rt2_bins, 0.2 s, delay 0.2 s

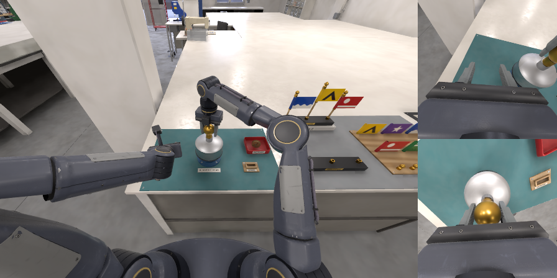R 572 -2 191, 0 -1 -100, -35 -94 1, 53. L 474 171 202, 80 18 -57, 21 -98 0, 56. Base. Head 0 45. Camera 55 0 665, 71 0 -71, 0 -100 0

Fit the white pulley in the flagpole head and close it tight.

0 128 128 128 128 126 44 156 128 128 128 128 128 128 126 128 128 128 128 128
